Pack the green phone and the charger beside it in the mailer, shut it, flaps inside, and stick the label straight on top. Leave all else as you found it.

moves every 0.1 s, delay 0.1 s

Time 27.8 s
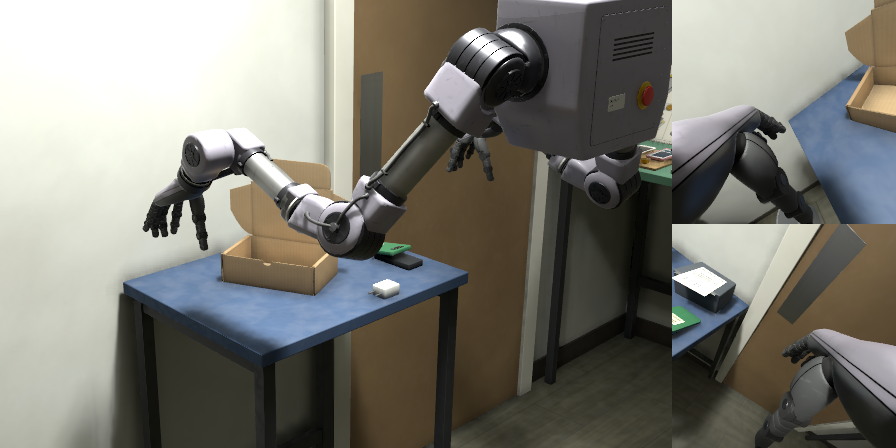C519 R580662806500600500431500573096t515488623i526605624m505606625r484606622l460602603e644646732 L424661687500600500569500427096t515512623i526395624m505394625r484394622l460398603e504636625

hold
L506494489500499500500t500497501i500503501m500504500r500504500l501503501
L515484472501498501500t500493501i499507501m500507500r501507500l501505503
L526478464t500490501i499510501m500510500r501510500l502507503
L535477467500501499500t500493502i500503501m500503500r500505500l501504502
L529483480499502498500t500480502i499509501m500506500r500504500l501503501
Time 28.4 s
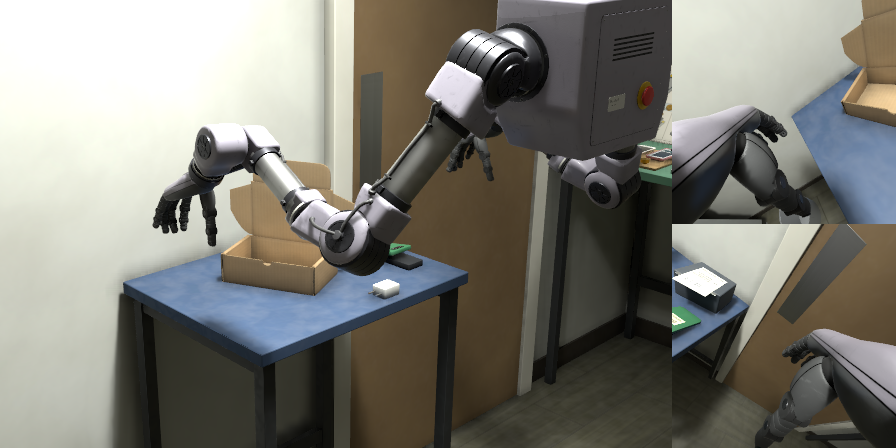C519 R580662806500600500431500573096t515488623i526605624m505606625r484606622l460602603e645646732 L432655676498600501570502429086t515504625i525403626m505402625r485402622l462404606e505636610

L514492491t500499499i500502499m500502500l499497499
L503498499t500494500i500502500m500503500l500499500
Lt501481499i500508501m500508500l500501501
Lt500505499i500499499m500499500
R500497500 L500498500m500498500
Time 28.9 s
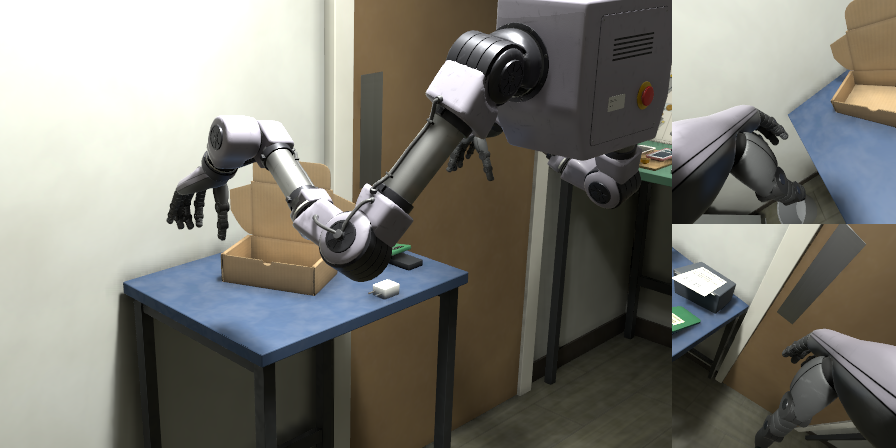C519 R580661806500600500431500573096t515488623i526605624m505606625r484606622l460602603e644646732 L438651673500600500569500427061t515486626i524411627m505409625r485405622l462405607e505634599

R500491500e500491500 L500491500e500491499
R500483500e500482500 L500482500i500497500e500482499
R500476500e500477500 L500476500e500476499
R500473500e500477502 L500474500e498476499
R500476500e500478502 L500476500e499478499
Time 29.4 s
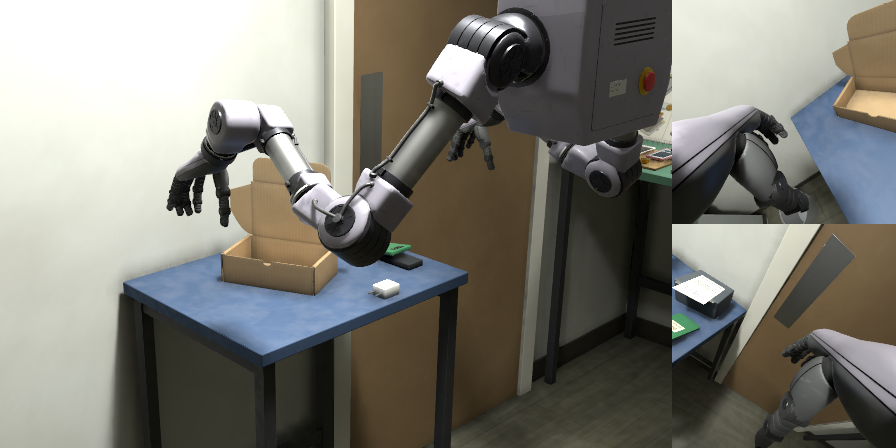C519 R580653806500600500431500573096t515488623i526605624m505606625r484606622l460602603e644640732 L438643673500600500569500427081t515501624i525405626m505405625r485405622l462406607e505627599

R500478500e500479500 L500477500e500478499
R500481500e500480499 L500481500e501480500
R500484500e500480498 L500484500e503481500
R500492500e500487497 L500492500e503488500
hold
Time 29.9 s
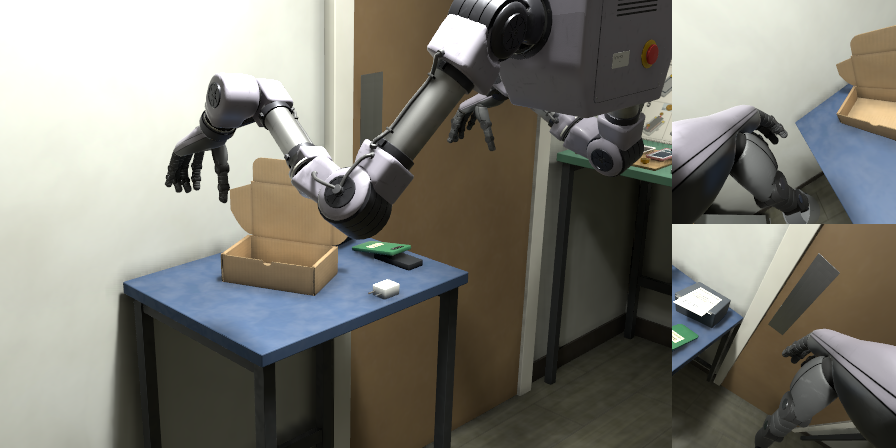C519 R580643806500600500431500573096t515488623i526605624m505606625r484606622l460602603e644628733 L438632673500600500569500427081t515501624i525405626m505405625r485405622l462406607e505616599

hold
hold
hold
hold
B505496492
B515487476
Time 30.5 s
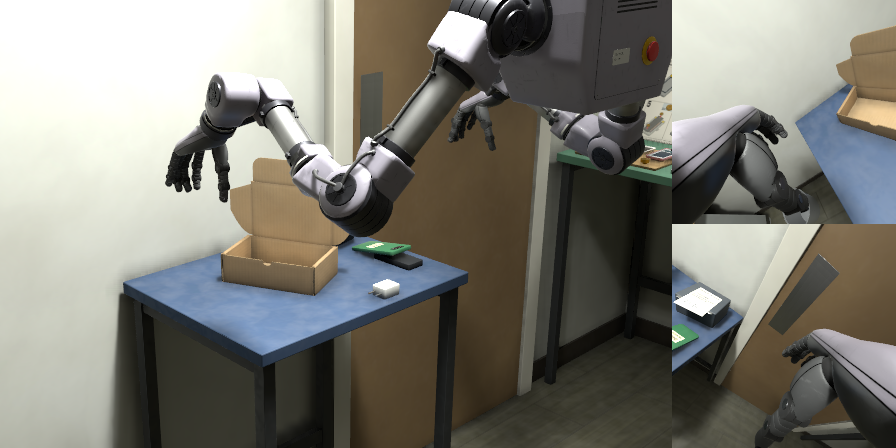C519 R580643806500600500431500573096t515488623i526605624m505606625r484606622l460602603e644627732 L438633672500600500569500427081t515501624i525405626m505405625r485405622l462406607e505615599

B527477458
B535469445
B538466439
B537467441
B531473451
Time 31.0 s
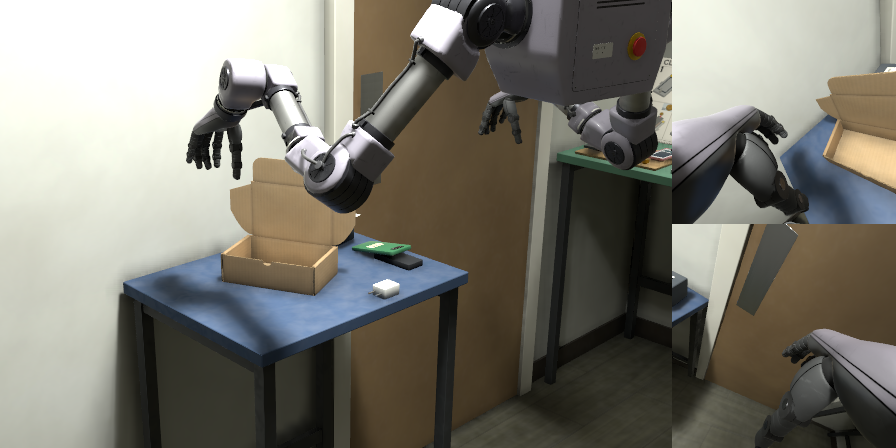C519 R604643827500600500444500583096t515488623i526605624m505606625r484606622l460602603e656627743 L443632717500600500557500418081t515501624i525405626m505405625r485405622l462406607e498615634

B521482466
B509492485
hold
hold
hold
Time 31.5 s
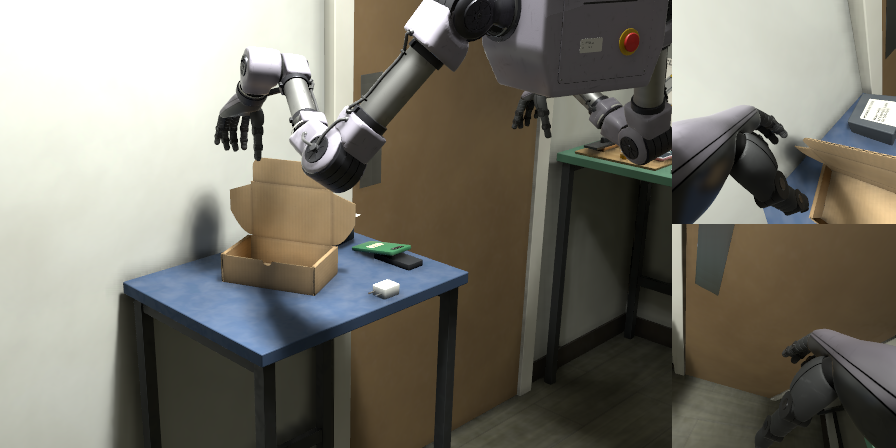C519 R623643838500600500453500588096t515488623i526605624m505606625r484606622l460602603e666627750 L451633746500600499548499412081t515501624i525405626m505405625r485405622l462406607e497615658

hold
hold
hold
R505509484t500503501i500497501m500497500r500497500l501498501 L500479503
R509517468500499499500t500505501i500495501m500495500r500495500l501497502 L500458506500501499500
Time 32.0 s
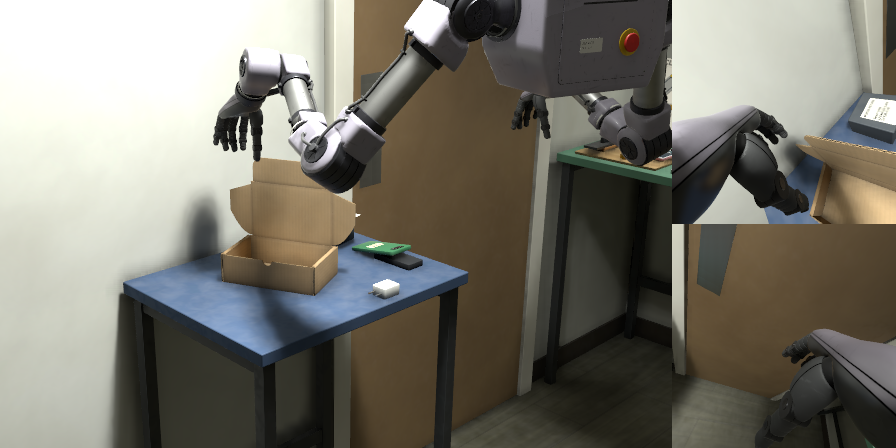C519 R622643838500600500452500588096t515488623i526605624m505606625r484606622l460602603e665627750 L450632745500600500548499412081t515501624i525405626m505405625r485405622l462406607e497615657

R510522459500498499500m500495500 L501447504500502499500
R508521460t500504501i500495500m500495500r500495500 L503448502499502499500
R507520460501499500500t500506500i500495500m500495500r500495500l500498501 L505448500498503499500
R506519460501498500500m500495500r500495500l501498501 L507450498496506499500
R505519460i500495500m500495500r500495500l501497501 L510456497495509500500
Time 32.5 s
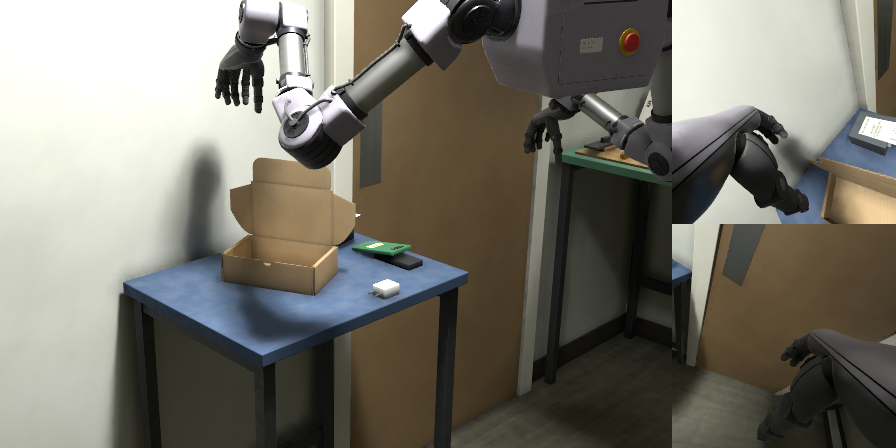C519 R627653819501600501451499587088t515495625i525597626m505599625r485599622l461599605e674630729 L452607747501600499545498411081t515501624i525405626m505405625r485405622l462406607e486606664

R506519460500499500500t500504500i500496500m500495500r500495500l501497501 L513464498494512500500
R506519460501499500500t500505500i500496500m500495500r500495500l500499500 L513481501493515499500
R506520460501500499500t500506500i500496500m500495500r500495500l500499501 L512496506494517498500
R506520460501500498500t500505500i500496500m500495500r500495500l501496502 L512510511495517498500
R505519463501500497500t500505500i500496500m500495500r500495500l502493503 L512519514496516498500
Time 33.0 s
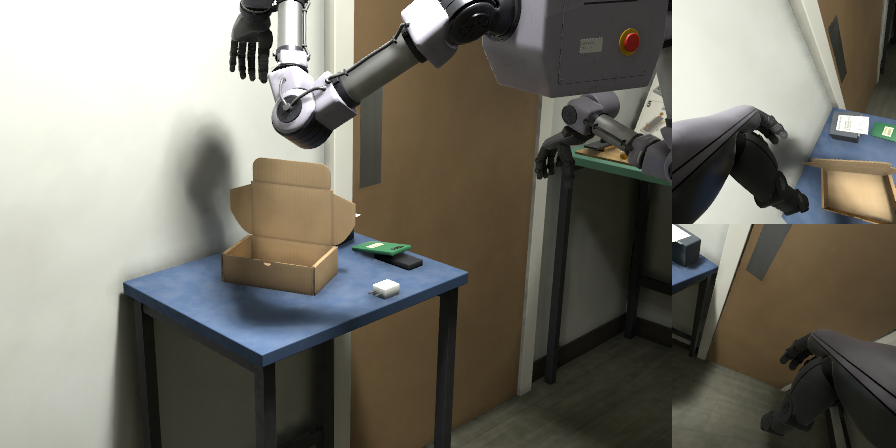C519 R630664795502600503449498586072t515504624i524590626m505590625r485590622l462595607e676629703 L459593747501599487519487403081t515501624i525405626m505405625r485405622l462406607e483600677

R504512477t500505500i500496500m500495500r500495500l500499500 L514527517497517497500
R502504492t500505500i500496500m500495500r500495500l500499500 L516531518498517496500
R501500501500500500500t500504500i500495500m500495500r500495500l501497501 L518535519499516496500
R500500500t500504500i500495500m500495500r500495500l502493501 L520540520500517496500
Rt499504500i500495500m500495500r500495500l502492501 L521542518501516496500
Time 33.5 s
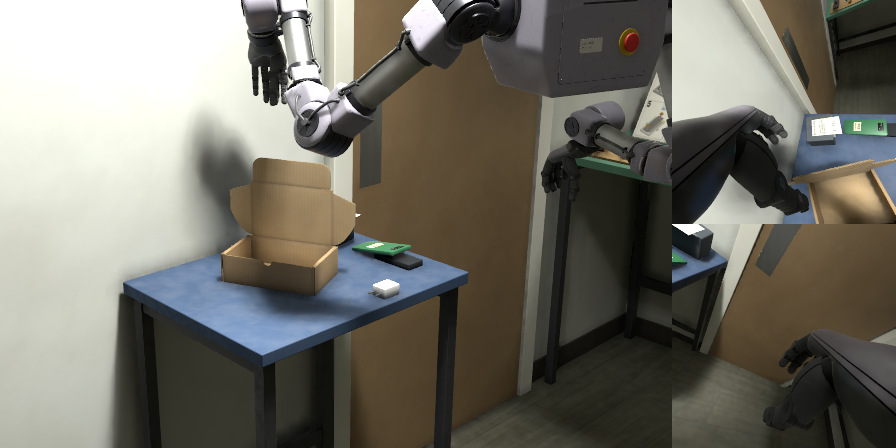C519 R632668787505600505449498586059t516510624i524584626m505583625r486583622l463590608e672626690 L466607755502598483491483402081t515501624i525405626m505405625r485405622l462406607e492608688

Rt499504500i500495500m500495500r500495500 L523542517501514496500
Rt500504500i500495500m500495500r500495500l501495500 L525543516501514496500
Rt500504500i500495500m500495500r500495500l501495500 L526542515501513496500
Rt500504500i500495500m500495500r500495500l501495500 L526540513501512496500
Rt500504500i499495500m500495500r500495500l501495500 L528540511501511496500
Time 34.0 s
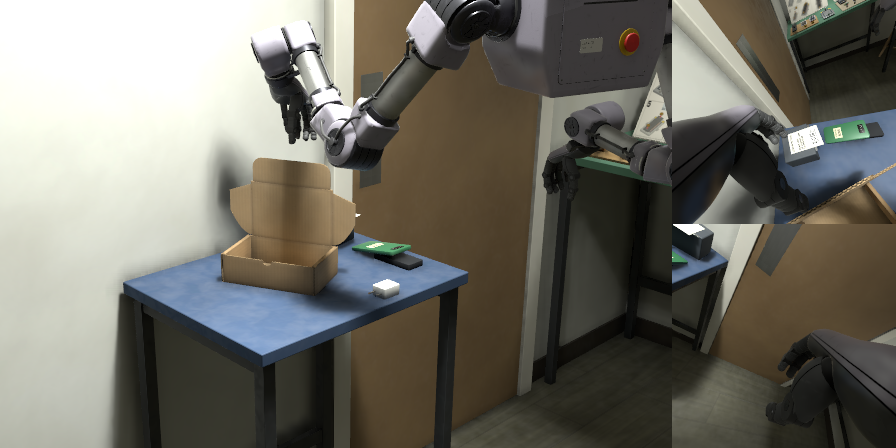C519 R631668787505600504449499586044t515516624i523576626m505575625r487575622l465579609e672627690 L480632765505598483461486409081t515501624i525405626m505405625r485405622l462406607e506617694

Rt500504500i499495500m500495500r500495500l501495500 L530539510502511496500
Rt500504500i499495500m500495500r500495500l501495500 L531540509502511496500
Rt500504500i499494500m500495500r500495500l501495500 L532539508502510497500
Rt500504500i499494500m500495500r500495500l501495500 L533538506502509497500
Rt500505500i499494500m500495500r500495500l501495500 L535536504502509497500
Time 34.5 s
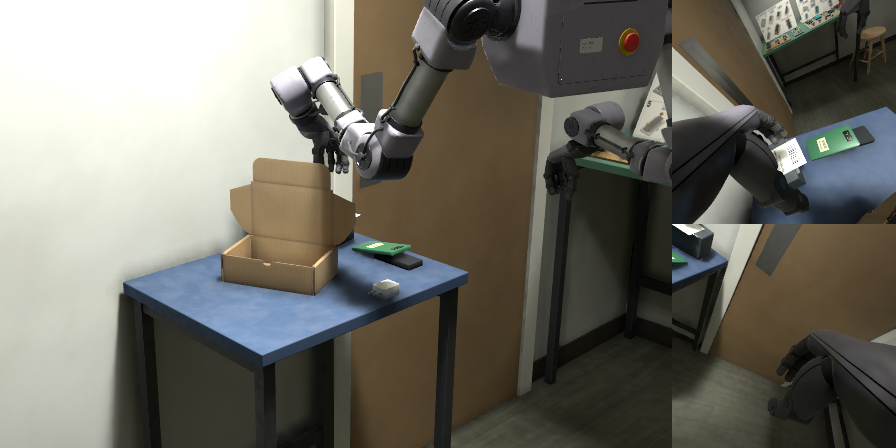C519 R631668787505600504449499586030t515522624i522567626m505567625r487567622l467571609e672627690 L497653770509598484443492418081t515501624i525405626m505405625r485405622l462406607e521623697

Rt500505500i499494500m500495500r500495500l501495500 L535535503502509497500
Rt500505500i499494500m500495500r500495500l501495500 L537534503503509497500
Rt500505500i499494500m500495500r500495500l501495500 L537534502503509497500
Rt500505500i499494500m500495500r500495500l501495500 L538532500502509497500
Rt500505500i499494500m500495500r500495500l501495500 L537529499502508497500
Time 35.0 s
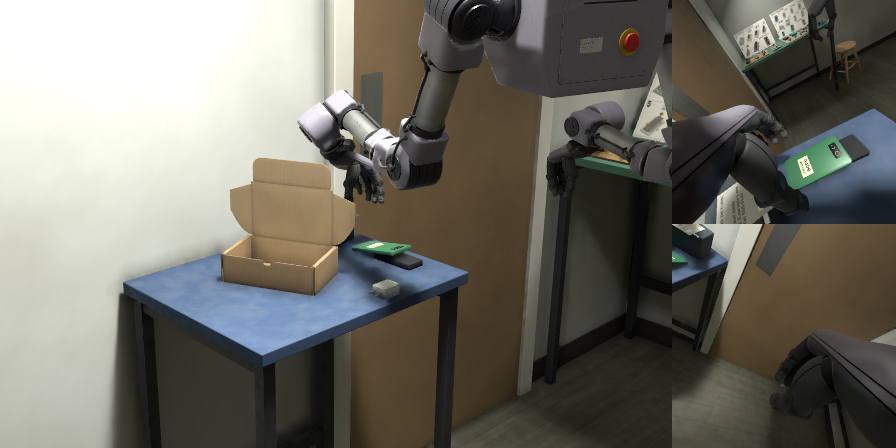C519 R631668787505600504449499586015t515529625i521558626m505559625r488559622l469563609e672627690 L516672771512598487430499429081t515501624i525405626m505405625r485405622l462406607e536627698

Rt500505500i499493500m500495500r500495500l501495500 L524518499502505498500
Rt500505500m500495500r500495500l501495500
Rt500505500m500495500r500495500l501495500
Rt500505500l501495500
Rt500505500l501496500
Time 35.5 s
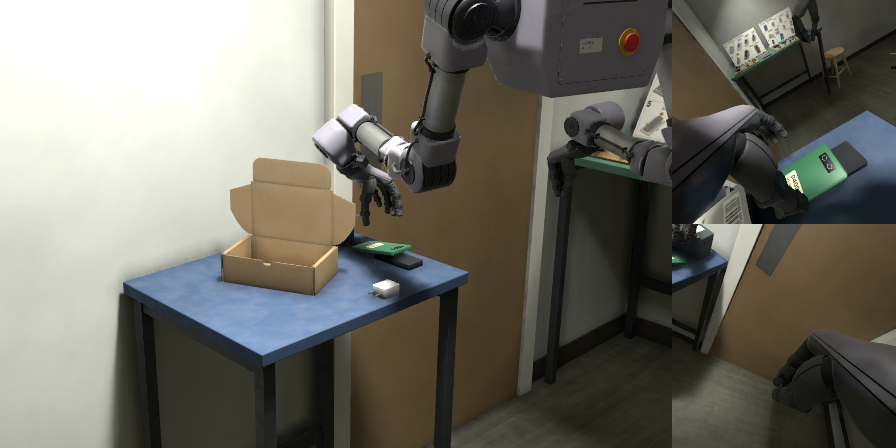C519 R631668787504600504449499586000t515537625i521551626m505552626r489552622l470556609e672627690 L524678771514598488426502433081t515501624i525405626m505405625r485405622l462406607e543628698

Rt500506500
Rt500505498i500497498m500499499
Rt501513495i499493497m500497498
Rt502516494i499491496m500496498
Rt502511496i499493498m500497499
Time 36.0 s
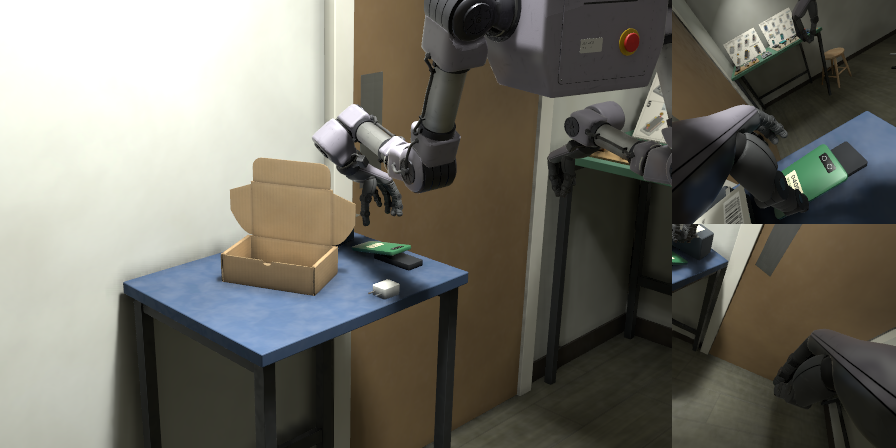C519 R631668787504600504449499586000t515542624i521551625m505550625r489551622l471552609e672627690 L524678771514598488426502433081t515501624i525405626m505405625r485405622l462406607e543628698

Rt501502499i500497499m500499500
Ri500497499
Ri500498499
Rt501504499
hold
Rt501504499
Ri500501500
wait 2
Rt501503499
hold
Rt500503498i500502500
Rt500504498
hold
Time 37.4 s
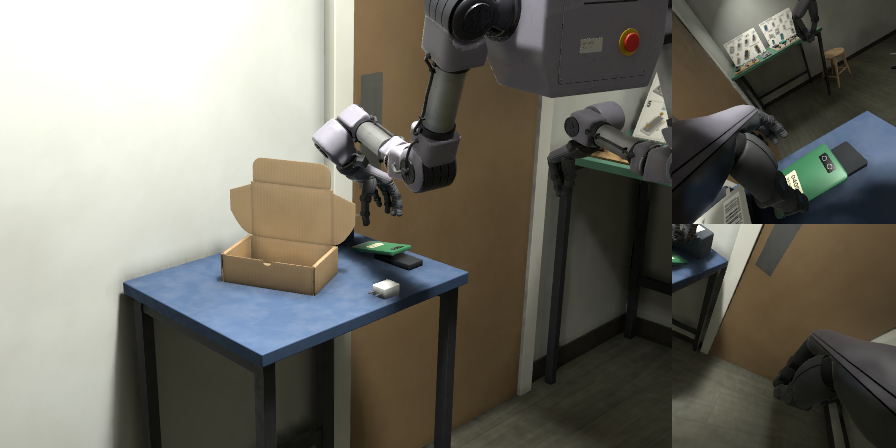C519 R631668787504600504449499586000t514539624i521549625m505549625r489551622l471552609e672627690 L524678771514598488426502433081t515501624i525405626m505405625r485405622l462406607e543628698

L500509500
Rt501504499 L499525500499501501500
L499534500
L499533500
Ri500502500 L499529500
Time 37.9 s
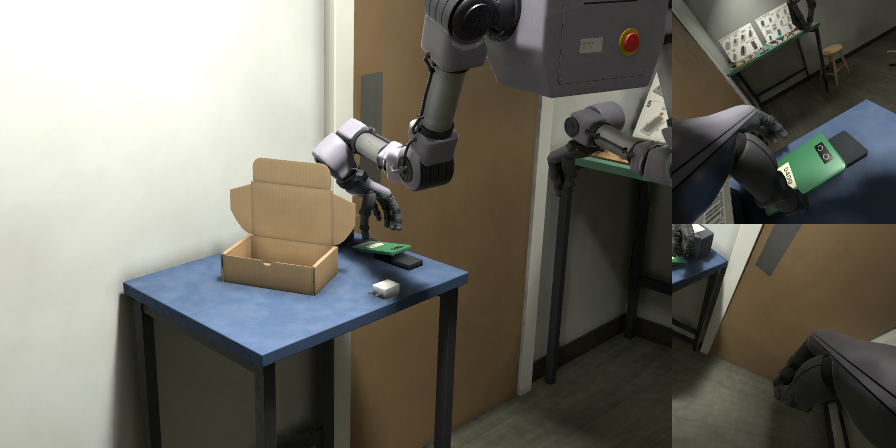C519 R631668787504600504449499586000t514539624i521549625m505549625r489551622l471552609e672627690 L524689771513598486425501434081t515501624i525405626m505405625r485405622l462406607e542628699

Ri500502500 L500522500
Ri500502500 L500514500
Ri500502500 L500506500
Ri500502500
Ri500502500
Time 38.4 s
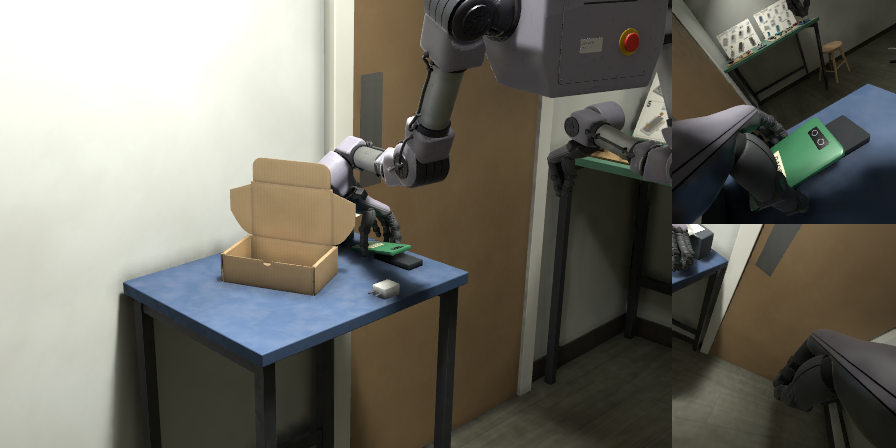C519 R631668787504600504449499586000t514539624i521549625m505549625r489551622l471552609e672627690 L524697771513598487425501434081t515501624i525405626m505405625r485405622l462406607e540627701

Ri500502500
Ri500502500
Ri500502500
Ri500502500
Ri500502500
Rt500503499i500502500
Ri500502500
Ri500502500
Ri500502500 Lt500496500i500502500m500503500r500503500l500502501
Ri500502500 Lt500495500i500504500m500505500r500505500l501503501
Ri500502500 Lt500495500m500505500r500505500
Ri500502500 Lt500495500i500504500m500505500r500505500l501503501
Ri500502500 Lt500495500i500504500m500505500r500505500l501504501
Ri500502500 Lt500495500i500504500m500505500r500505500l501507501
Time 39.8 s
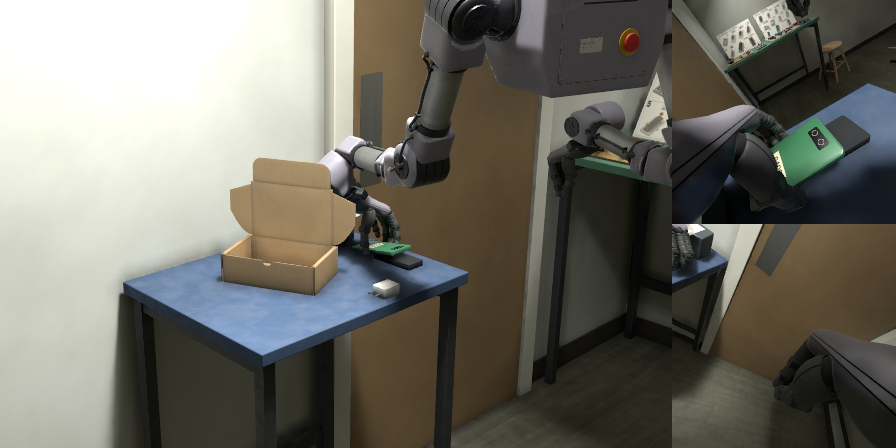C519 R631668787504600504449499586000t514539624i521548625m505549625r489551622l471552609e672627690 L524697771513598487425501434071t515496624i525409626m505410625r485410622l463409608e540627701

Ri500502500 Lt500495500i500504500m500505500r500505500l502507501
Ri500502500 Lt500501500i500504500m500499500r500501500l501506500
Ri500502500 Lt500499500i500499500m500500499l500502500
Ri500502500 Lt500491500i500502500m500502500r500501500
Ri500502500 Lt501482499i500506500m500505500
Rt501504499i500502500 Lt501478498i499511500m500506500r500503500
